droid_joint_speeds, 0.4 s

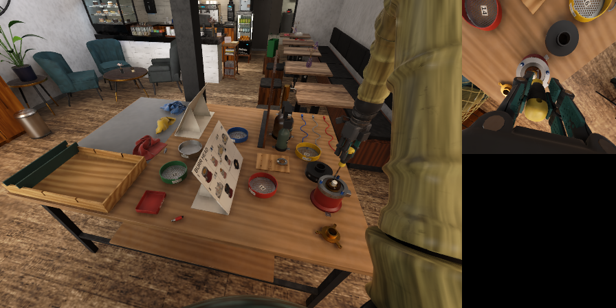R joints 140 16 -39 101 20 -40 122, 609 -665 294, 0 -2 -100, 6 -100 2, 31. Torso joints 759. Base. Head -16 40. Camera 132 -22 818, 74 -21 -64, -27 -96 0

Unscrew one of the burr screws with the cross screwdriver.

[0.26, 0.30, 0.26, 0.05, -0.82, 0.10, -1.34, 1.00, 0.001, 0.000, 0.000, 0.000, 0.00, 0.00]
